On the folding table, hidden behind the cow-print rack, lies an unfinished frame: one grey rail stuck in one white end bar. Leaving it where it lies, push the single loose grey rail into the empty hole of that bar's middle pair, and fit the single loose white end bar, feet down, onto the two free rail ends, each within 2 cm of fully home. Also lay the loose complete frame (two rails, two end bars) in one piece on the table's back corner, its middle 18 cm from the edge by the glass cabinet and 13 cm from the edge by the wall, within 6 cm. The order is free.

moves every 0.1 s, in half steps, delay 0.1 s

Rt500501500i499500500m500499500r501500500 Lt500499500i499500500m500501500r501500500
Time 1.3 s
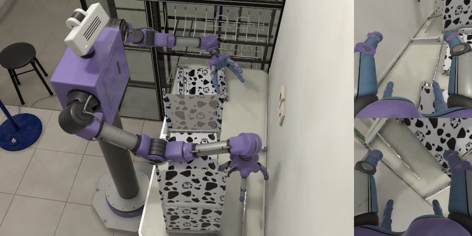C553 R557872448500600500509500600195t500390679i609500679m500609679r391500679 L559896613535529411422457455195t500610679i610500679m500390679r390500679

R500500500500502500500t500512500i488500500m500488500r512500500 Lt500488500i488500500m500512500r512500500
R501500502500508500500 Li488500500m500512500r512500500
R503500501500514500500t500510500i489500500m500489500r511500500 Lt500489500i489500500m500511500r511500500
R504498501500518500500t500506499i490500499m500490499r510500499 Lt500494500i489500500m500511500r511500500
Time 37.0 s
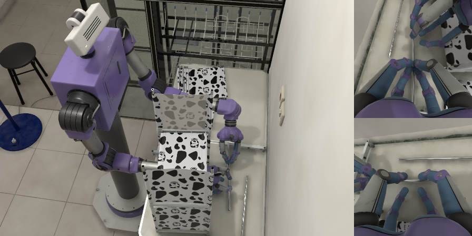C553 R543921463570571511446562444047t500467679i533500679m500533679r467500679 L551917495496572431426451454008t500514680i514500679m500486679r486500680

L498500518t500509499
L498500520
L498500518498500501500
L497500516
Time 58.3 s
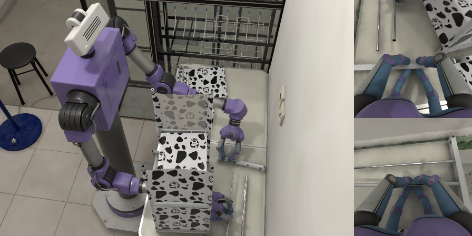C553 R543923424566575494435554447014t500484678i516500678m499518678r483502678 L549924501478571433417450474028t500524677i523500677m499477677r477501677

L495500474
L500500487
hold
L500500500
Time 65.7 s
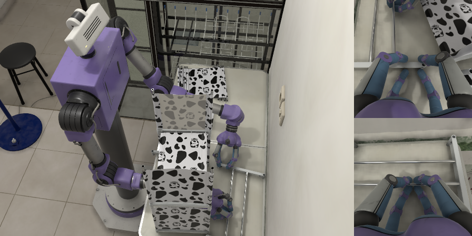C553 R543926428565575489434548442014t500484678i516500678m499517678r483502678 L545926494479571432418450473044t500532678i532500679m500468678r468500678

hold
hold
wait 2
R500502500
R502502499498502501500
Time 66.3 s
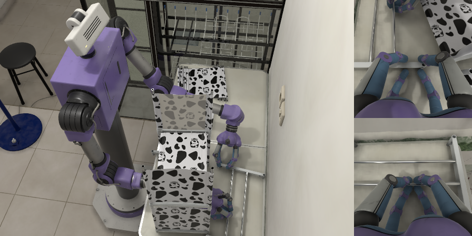C553 R543926428565575488434548442014t500484678i516500678m499517678r483502678 L545926494479571432418450473044t500532678i532500679m500468678r468500678

hold
hold
hold
hold
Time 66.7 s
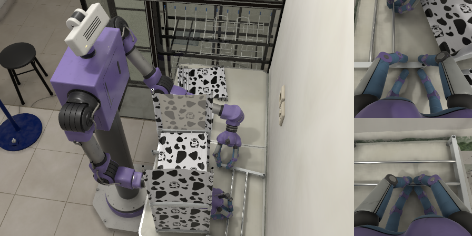C553 R544926428565575487434547442014t500484678i516500678m499517678r483502678 L545926494479571432418450473044t500532678i532500679m500468678r468500678

R500502500
L499500498
hold
L499500496
R501500502498500501500 L499498498
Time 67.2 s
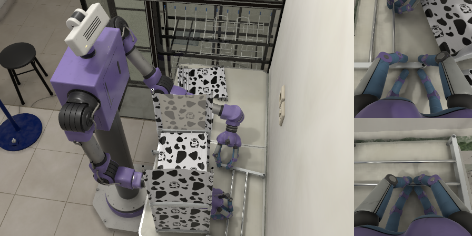C553 R544926428565575487434547442014t500484678i516500678m499517678r483502678 L544926494479571432418450473044t500532678i532500679m500468678r468500678

L499498498
hold
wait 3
R499500503
hold
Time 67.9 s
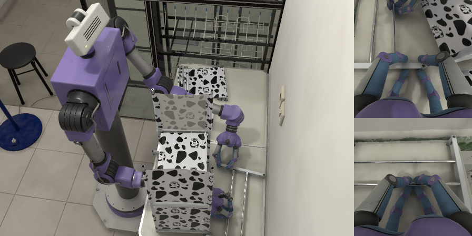C553 R544927428564575486434546441014t500484678i516500678m499517678r483502678 L544926494479571432418450473044t500532678i532500679m500468678r468500678

R501500502
R501500502
R501498502
R501498502502500499500
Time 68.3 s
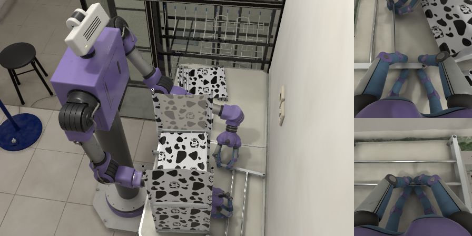C553 R544926429564575486434546441014t500484678i516500678m499517678r483502678 L544926494479571432418450473044t500532678i532500679m500468678r468500678

hold
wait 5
R501500502
hold
hold
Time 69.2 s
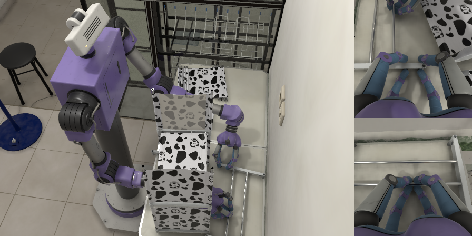C553 R544926429565575487434547442014t500484678i516500678m499517678r483502678 L544926494479571432418450473044t500532678i532500679m500468678r468500678

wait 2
L499500498
L499500496500498500500
L498500494
L498500494500496500500
L497500492
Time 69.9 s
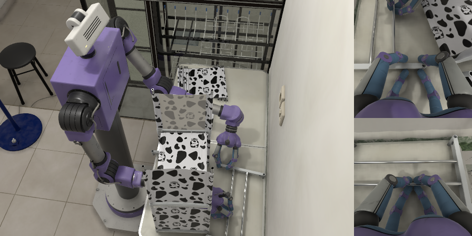C553 R544926429565575487434547442014t500484678i516500678m499517678r483502678 L544926493480571432418450472044t500532678i532500679m500468678r468500678

L497500492500496500500
R499500498 L497500492
L498500494500496500500
R499500498 L497500492500496500500
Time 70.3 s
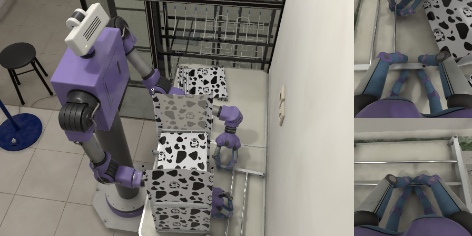C553 R544926429565575487434547442014t500484678i516499678m499517678r483502678 L544926491481571432419450470044t500532678i532500679m500468678r468500678

R499500498 L497500492500496500500
L497500492500496500500
R499500498 L498500494500496500500
R499500498 L498500494500496500500
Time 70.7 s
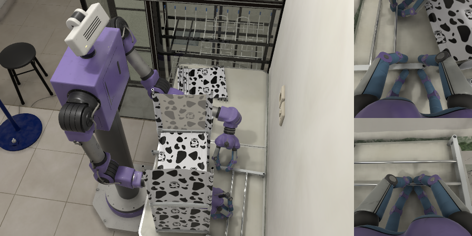C553 R544926429565575487434547442014t500484678i516499678m499517678r483502678 L543926490484571431420450468044t500532678i532500679m499468678r468500678

R499500498 L498500494
R499500498 L498500494499498498500
hold
L499500498500498500500
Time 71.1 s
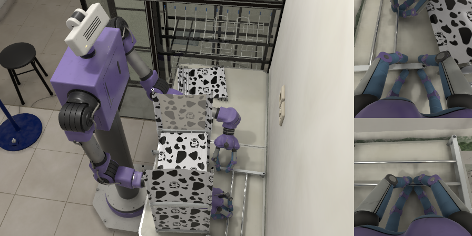C553 R544926428565575487434547442014t500484678i516500678m499517678r483502678 L543926489485571431420450466044t500532678i532500679m499468678r468500678

hold
hold
hold
Rt500503498i497503498m503497498r504497498 L503498503
Rt500500501i499500500m500499500r501500500 L508496506500498500500
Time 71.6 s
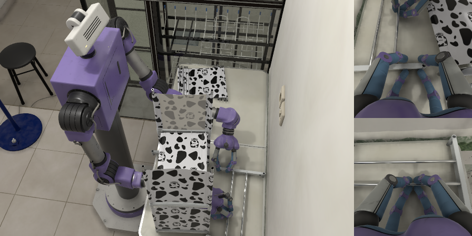C553 R544926428565575487434547442014t500484678i516500678m499517678r483502678 L543926488486571431420450466044t500532678i532500679m500468678r468500678

Rt500498500i502500500m500502500r498500500 L523496507
Rt500496500i504500500m500504500r496499500 L537496502
R500498500t500489499i511501500m501511500r489498500 L549496496
R496496501t500487499i514501500m502514500r486498499 L552498492
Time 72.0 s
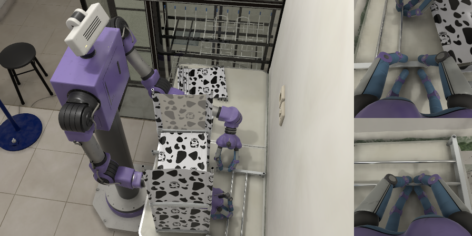C553 R544926428565575487434547442018t500482679i518499678m499519678r481503679 L547925489486571431421450465044t500532678i532500679m500468678r468500678

R494494500499500498500t500491500i510501501m501509501r490498500 L548502492
R492492501499500496500m501503501r496499501 L540504493
R490488501498500494500 L525504491
R488486502500500494500m500499500 L513502494
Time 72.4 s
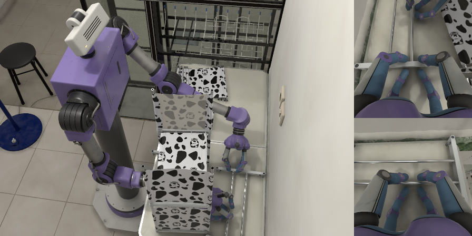C553 R543925428566574486434547442041t500470678i530500679m500531679r470500678 L557925488486570430421450465044t500532678i532500679m500468678r468500678

R488488502500500494500 L504502492
R490490501499500492500 L499502492
R492494503 L499500492
R494496502498500494500 L497502492
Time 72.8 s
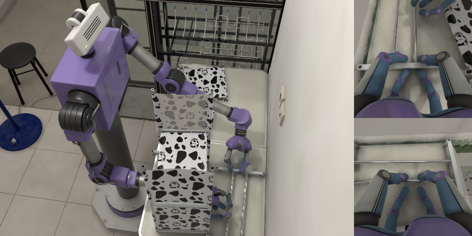C553 R540922429569571486437550441040t500470679i530500679m500530679r470500679 L559926486486571431421450465044t500532678i532500679m500468678r468500678

R498496501 L500500494
L498500494
L500500494
hold
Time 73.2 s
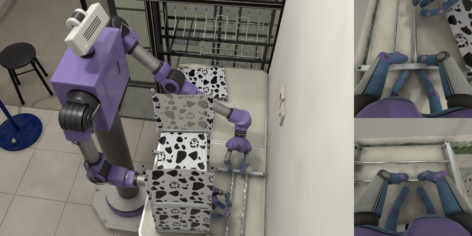C553 R540921429571569485438551441040t500470679i530500679m500530679r470500679 L558926485486571431421450465044t500532678i532500679m499468678r468500678

L499500498
hold
hold
hold
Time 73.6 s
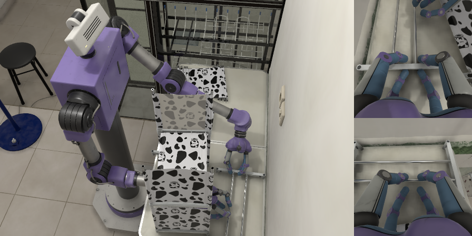C553 R540922429571569485438551441040t500470679i530500679m500530679r470500679 L558926484486571431421450465044t500532678i532500679m499468678r468500679

R503482503498498494500t500491500i510500500m500510500r490500500 L503492508t500513500i513500500m501488500r487500500
R504464505495494485500 L504482518t500525500i525500500m501476500r476500500
R487454511493492479500t500492500 L506466530t500535500i535500500m500465500r465500500
R465454514491492475500 L506448536500502500500t500535500i539500500m500461500r461500500
